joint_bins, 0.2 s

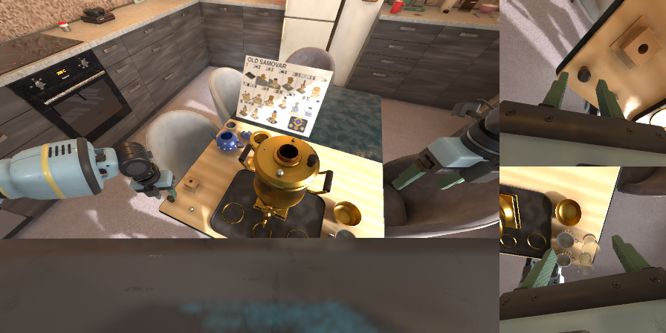R joints 127 85 -98 131 -82 97 -134, 331 -383 1053, 0 -1 -100, 0 -100 1, 88. L joints 95 59 -104 111 73 -69 63, 414 302 826, 0 0 -100, 11 -99 0, 45. Torso joints 467. Base. Head 0 54. Camera 146 0 1376, 58 0 -81, 0 -100 0

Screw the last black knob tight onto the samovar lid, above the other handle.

128 128 128 128 128 128 128 204 125 125 128 125 126 130 129 104 128 128 128 128 128 128
